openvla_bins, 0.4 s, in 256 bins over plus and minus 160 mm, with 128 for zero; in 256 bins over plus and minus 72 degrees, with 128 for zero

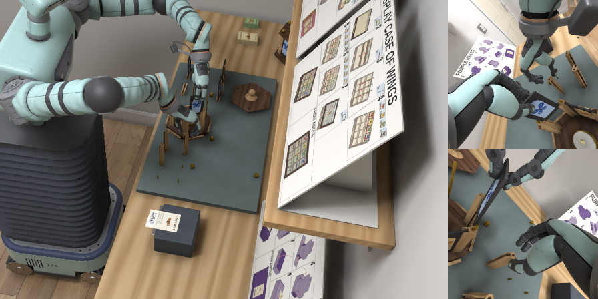R -117 -58 1685, -9 64 76, 98 19 -4, 24, tips 13 21 104, 20 57 105, 5 57 105. L -82 -165 1694, -12 68 72, -28 -72 63, 0, tips 13 -31 105, 20 -44 105, 5 -43 106. Base. Camera 2199, 9 -65 -76

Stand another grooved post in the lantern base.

126 142 144 128 128 128 31 128 131 128 128 124 128 128 124 128 120 154 157 130 132 125 1 128 128 128 128 128 128 128 128 128 128 128 128
